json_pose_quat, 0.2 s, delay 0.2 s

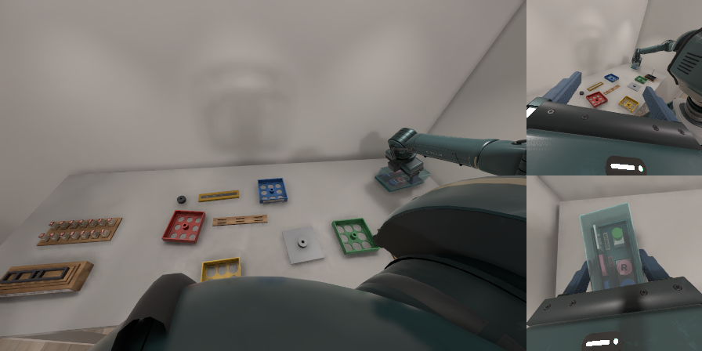R 330 -739 45, -8 -56 -82, -99 15 -1, 80. L 318 331 331, 32 -95 -7, -95 -32 -7, 110. Base. Head -25 45. Camera 103 -35 534, 64 -30 -71, -42 -91 0
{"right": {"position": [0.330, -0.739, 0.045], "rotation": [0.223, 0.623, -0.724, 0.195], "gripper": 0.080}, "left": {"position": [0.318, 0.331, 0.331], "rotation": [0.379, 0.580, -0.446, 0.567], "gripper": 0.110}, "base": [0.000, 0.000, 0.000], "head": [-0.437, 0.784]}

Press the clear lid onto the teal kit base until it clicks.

{"right": {"rotation": [0.223, 0.623, -0.724, 0.196], "gripper": 0.091}}
